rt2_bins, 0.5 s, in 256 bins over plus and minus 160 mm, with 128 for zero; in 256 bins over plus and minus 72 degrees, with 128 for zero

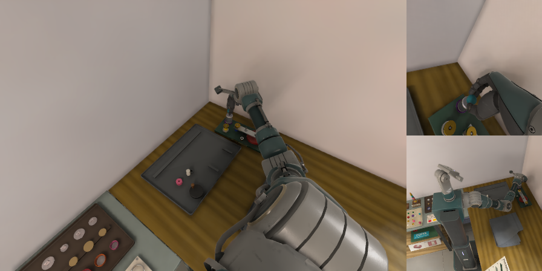R 498 -649 98, 12 4 -99, 64 -77 5, 18, tips 15 28 124, 24 61 125, 6 62 125, -10 43 55, -22 41 51. Base. Head -46 48. Camera 108 -63 683, 47 -48 -75, -72 -70 0

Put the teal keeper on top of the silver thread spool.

0 128 127 121 132 127 129 245 128 128 128 128 128 128 128 128 128 128 128 128 128 128 128 128 128 128 128 128
